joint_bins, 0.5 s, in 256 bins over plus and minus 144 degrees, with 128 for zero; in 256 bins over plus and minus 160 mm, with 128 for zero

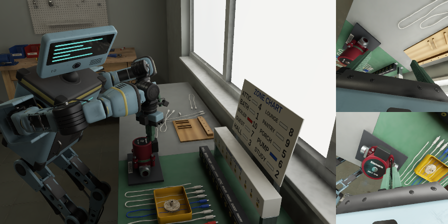R joints 137 18 -94 81 -75 93 -10, 554 -66 179, 0 0 -100, 96 -29 0, 4. L joints 127 54 -73 130 91 -91 51, 446 191 199, 32 -15 -94, 42 91 0, 110. Torso joints 347. Base. Camera 997 -986 737, -33 85 -40, 94 35 -4

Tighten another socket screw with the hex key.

126 128 131 128 126 130 99 1 128 128 128 128 128 128 128 255 128 128 128 128
